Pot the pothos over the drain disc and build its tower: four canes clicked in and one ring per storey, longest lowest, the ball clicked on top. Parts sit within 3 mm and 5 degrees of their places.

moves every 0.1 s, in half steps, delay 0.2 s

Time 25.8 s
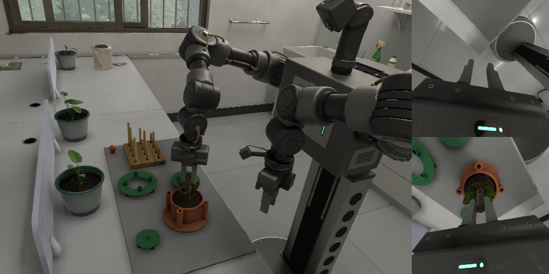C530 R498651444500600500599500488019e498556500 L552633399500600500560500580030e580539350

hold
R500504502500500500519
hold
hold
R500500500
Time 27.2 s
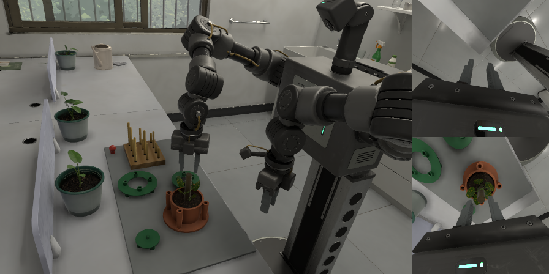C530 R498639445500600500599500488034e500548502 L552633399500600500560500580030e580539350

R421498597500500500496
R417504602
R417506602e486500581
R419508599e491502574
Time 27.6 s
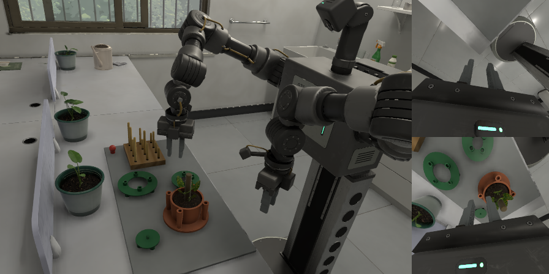C530 R483637461500600500599500488026e496546516 L552633399500600500560500580030e580539350

R419508599e491506568
R417512600e491512564
R417516602e490528561
R417518600
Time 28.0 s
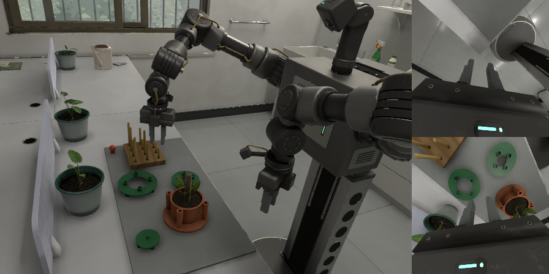C530 R466639482500600500599500488026e494547532 L552633399500600500560500580030e580539350

R419520599
R423522591e490536531
R434526580e490540525
R456532557
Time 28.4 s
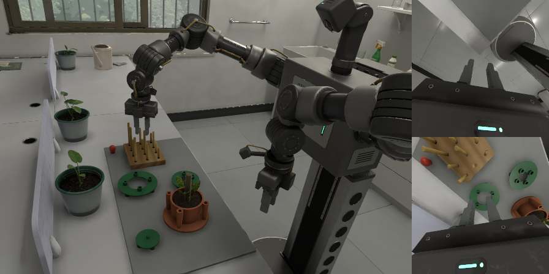C530 R449643503500600500599500488026e492552543 L552633399500600500560500580030e580539350

R478532527
R491524507
R498516500
hold
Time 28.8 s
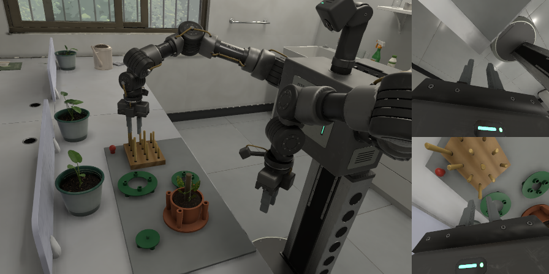C530 R441649513500600500599500488026e490560546 L552633399500600500560500580030e580539350

hold
hold
R502510498
R502522498500502500500
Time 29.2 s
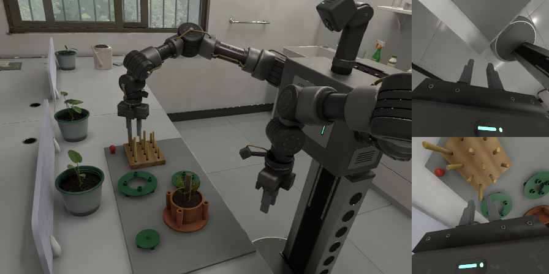C530 R441651513500600500599500488026e489561546 L552633399500600500560500580030e580539350

R502536498e494532504
R500542498
R500540500
R500530500
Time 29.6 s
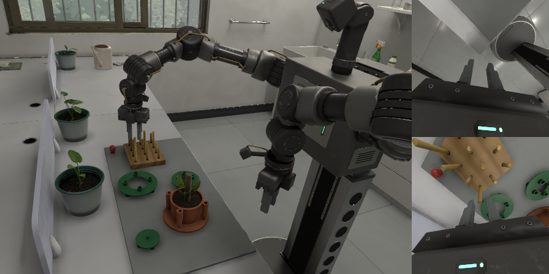C530 R441656513500600500599500487026e489564546 L552633399500600500560500580030e580539350

R500514500
hold
hold
R500500500500500500474
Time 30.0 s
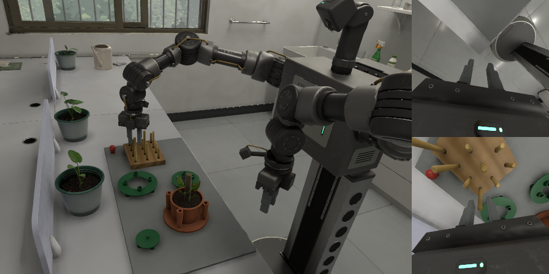C530 R441661513500600500599500487026e488569546 L552633399500600500560500580030e580539350

hold
hold
hold
hold
hold
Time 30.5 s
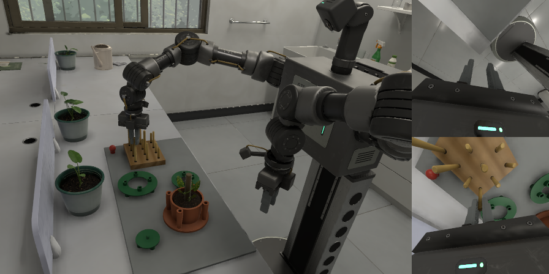C530 R441661513500600500599500487009e488569546 L552633399500600500560500580030e580539350

R502482500
R504464498
R516452495
R537452491500498500500
R566450473500496500500
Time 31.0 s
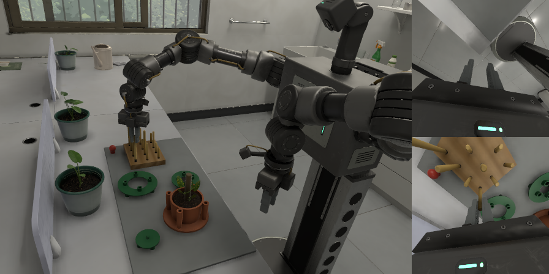C530 R441658513500600500599500487009e488567547 L552633399500600500560500580030e580539350

R590448452500494500500
R601448437500492500500
R605450429500492498500e513450487
R606454425500490498500e514442469
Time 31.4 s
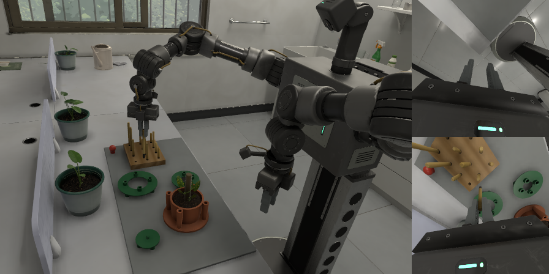C530 R453648507499600500599501490009e491560552 L552633399500600500560500580030e580539350

R604458423500490498500e511450459
R602462419500490498500e508462448
R600464419500490498500e508466438
R598466415500490498500e511466429
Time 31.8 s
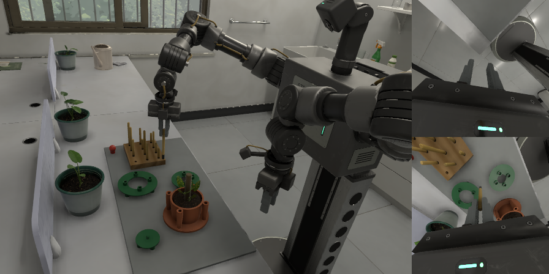C530 R475638492499600500600501496009e493549548 L552633399500600500560500580030e580539350

R597468409500490498500e518460415
R595474404500490498500e527456404
R591480400500490498500e529464400
R583488398500490498500e527484396
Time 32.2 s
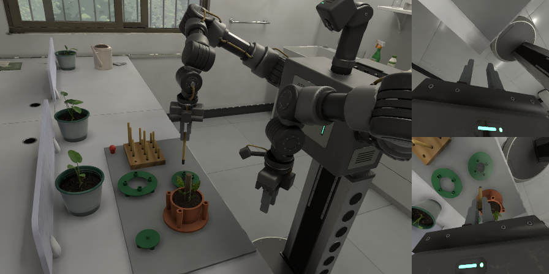C530 R495631475499600500600501503009e496542533 L552633399500600500560500580030e580539351

R572500393498492500500e528500392
R546524395498494500500e526518394
R519540403498494500500
R499546434
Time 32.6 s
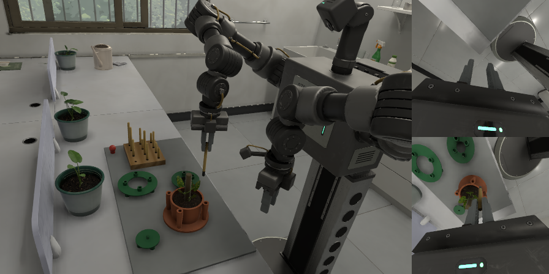C530 R513628454499600501599500510009e502537510 L552633399500600500560500580030e580539351

R490540469500498500500
R491528491
R496516500
hold
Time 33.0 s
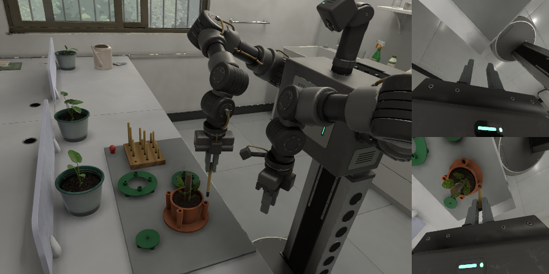C530 R515637439500600501599500513009e505544496 L552633399500600500560500580030e580539350

R500504500
hold
hold
hold
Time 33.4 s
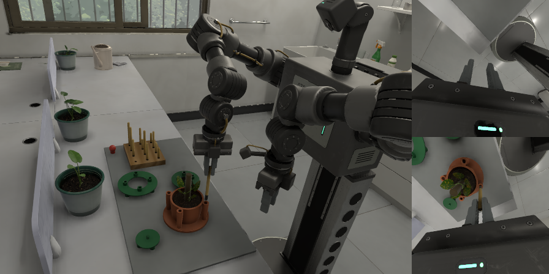C530 R514639439500600501599500513009e505545495 L552633399500600500560500580030e580539350

hold
R500510502
R500522500
R500534500498500500500
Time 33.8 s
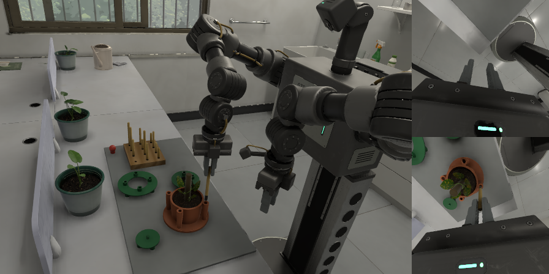C530 R514639439500600501599500513009e504546495 L552633399500600500560500580030e580539350

R500538500
R500536502
R500528502
R500524502
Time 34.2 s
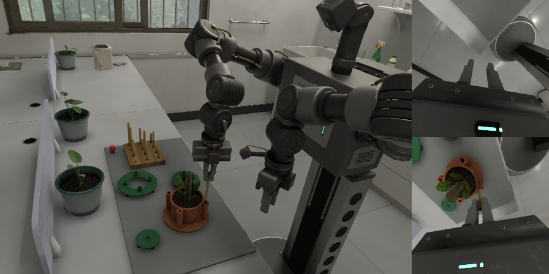C530 R514645439500600500599500513009e503550494 L552633399500600500560500580030e580539350

hold
hold
hold
hold
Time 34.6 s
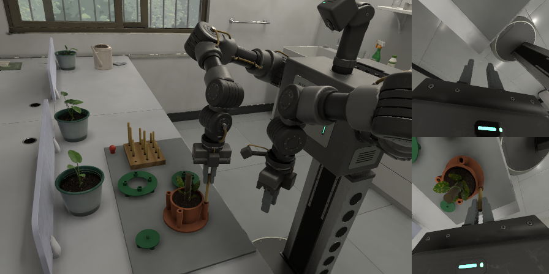C530 R514647439500600499599501513010e502552494 L552633399500600500560500580030e580539350

R500506502
R498496502e504490500
R498494502
hold
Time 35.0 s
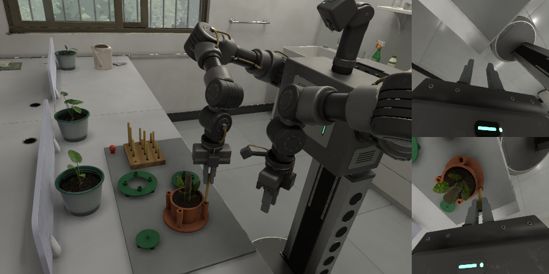C530 R514647439500600499599501513009e502552494 L552633399500600500560500580030e580539350

R500494502
hold
R500494500
hold
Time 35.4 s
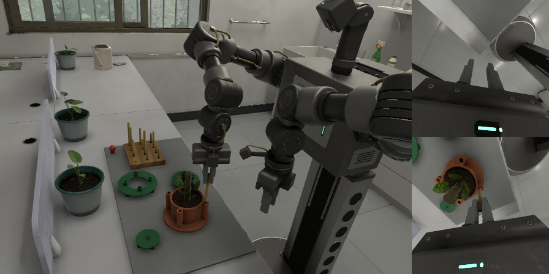C530 R514647439500600499599500513009e502551494 L552633399500600500560500580030e580539350

hold
R502498500
R502502500500500502513
hold
hold
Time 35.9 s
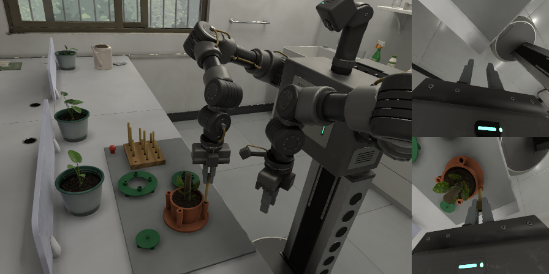C530 R514647439500600499599500513009e503551494 L552633399500600500560500580030e580539350

hold
R500502502
hold
hold
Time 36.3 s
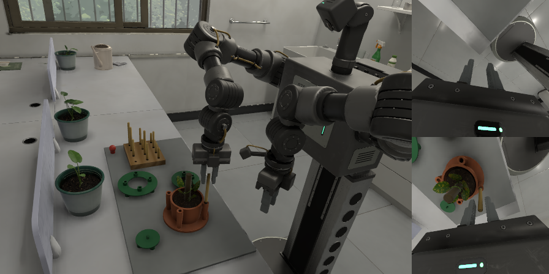C530 R514647439500600499599501513022e503551494 L552633399500600500560500580030e580539350

R500500500
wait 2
R500480500
R500460500
R498444504
R493446514500498500504
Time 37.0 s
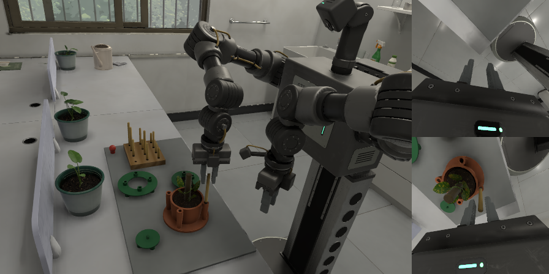C530 R514646439500600499599500513022e503550494 L552633399500600500560500580030e580539350

R473460540500496498500
R449480571502492500500e481478571
R429496595502488500500e474484590
R422502605500484500500e473490602
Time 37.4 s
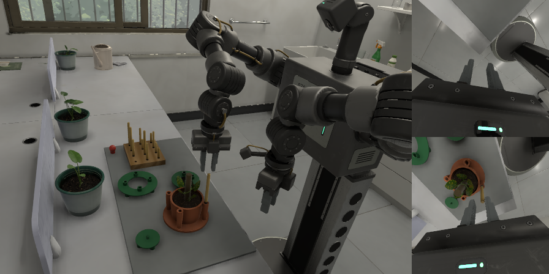C530 R512635442500600499599500515022e503543500 L552633399500600500560500580030e580539350

R420504609500482500500
R422506609500480500500
R420508609500480500500
R420512609502478500500e494504592
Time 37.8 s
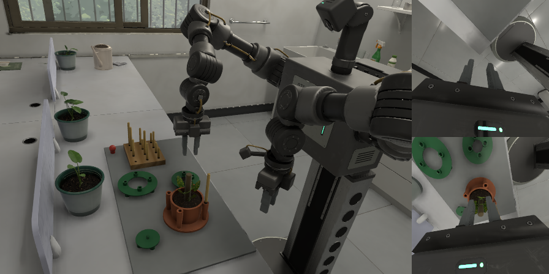C530 R496635463500600499597500525026e497541521 L552633399500600500560500580030e580539350

R420514609502478500500
R420512607500478500500e494526586
R420514607500478502500e496532584
R420518609502478502500e501526572
